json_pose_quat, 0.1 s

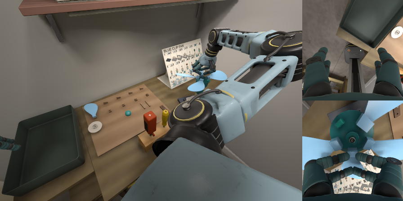R 118 -752 1016, 11 -15 -98, 89 46 3, 10, tips 19 -13 107, 19 13 107, -19 5 108, -19 -5 108. L 510 46 1077, 0 0 -100, 0 -100 0, 112, tips 19 66 131, 19 -66 131, -19 -66 131, -19 66 131. Base. Head -62 45. Camera 90 -73 1403, 33 -62 -71, -88 -47 0
{"right": {"position": [0.118, -0.752, 1.016], "rotation": [0.087, 0.518, 0.850, -0.033], "gripper": 0.010, "thumb": [0.019, -0.013, 0.107], "index": [0.019, 0.013, 0.107], "middle": [-0.019, 0.005, 0.108], "ring": [-0.019, -0.005, 0.108]}, "left": {"position": [0.510, 0.046, 1.077], "rotation": [0.001, -1.000, 0.000, 0.001], "gripper": 0.112, "thumb": [0.019, 0.066, 0.131], "index": [0.019, -0.066, 0.131], "middle": [-0.019, -0.066, 0.131], "ring": [-0.019, 0.066, 0.131]}, "base": [0.000, 0.000, 0.000], "head": [-1.081, 0.784]}

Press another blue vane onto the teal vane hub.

{"right": {"position": [0.118, -0.753, 1.017], "rotation": [0.089, 0.520, 0.849, -0.035], "gripper": 0.000, "thumb": [0.019, -0.009, 0.105], "index": [0.019, 0.007, 0.104], "middle": [-0.019, 0.000, 0.104], "ring": [-0.019, 0.000, 0.104]}}
